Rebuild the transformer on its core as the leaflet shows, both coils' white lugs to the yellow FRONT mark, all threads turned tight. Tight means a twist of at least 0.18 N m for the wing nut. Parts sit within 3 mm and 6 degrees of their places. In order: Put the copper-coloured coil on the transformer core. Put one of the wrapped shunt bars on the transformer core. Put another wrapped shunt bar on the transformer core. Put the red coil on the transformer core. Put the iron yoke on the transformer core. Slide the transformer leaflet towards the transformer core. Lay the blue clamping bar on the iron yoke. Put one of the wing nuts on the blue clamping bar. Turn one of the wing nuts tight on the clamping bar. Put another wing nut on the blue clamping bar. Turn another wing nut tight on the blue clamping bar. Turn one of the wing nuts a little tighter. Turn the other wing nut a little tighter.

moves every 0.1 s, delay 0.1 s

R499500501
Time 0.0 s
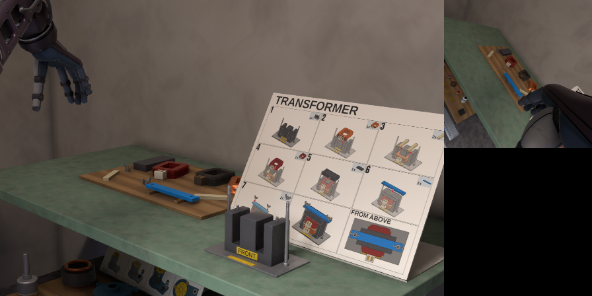C513 R429544532500600500541500591081t513490603i518589604m503590605r489590602l476588586e411530452

B503497502
B511491508
B522482515
B533473522
B541467526
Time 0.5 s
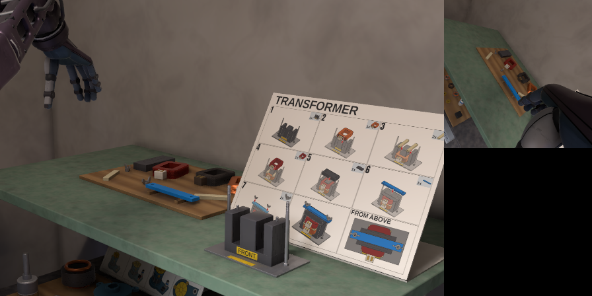C513 R435544539500600500539500592081t513490603i518589604m503590605r489590602l476588586e418530456

B546462530
B547462531
B547463531
B543466528
B534472523
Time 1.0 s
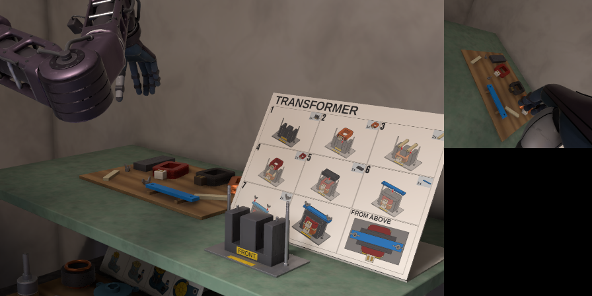C513 R460545566500600500528500596081t513490603i518589604m503590605r489590602l476588586e450530482

B524480516
B513489509
hold
hold
hold
